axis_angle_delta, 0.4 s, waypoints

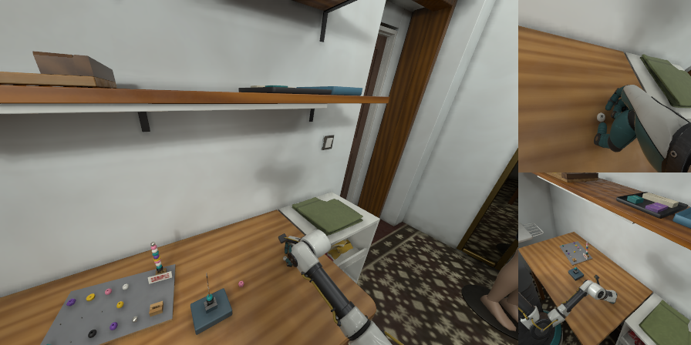R 521 -418 9, 12 23 -97, 88 -48 0, 15, tips 17 25 106, 17 68 108, 6 43 74, -10 40 66, -21 39 59. Base. Camera 104 -50 628, 80 -44 -40, -47 -88 3

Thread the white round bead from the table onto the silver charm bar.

position: 0.4 0.4 -1.4; rotation: -0.75 0.19 -0.63 0.2; gripper: 1.5; thumb: 0.0 0.0 0.1; index: 0.0 -0.1 0.0; middle: 0.0 0.0 0.0; ring: 0.0 0.0 0.0; little: 0.0 0.0 0.0
base: 0.0 0.0 0.0
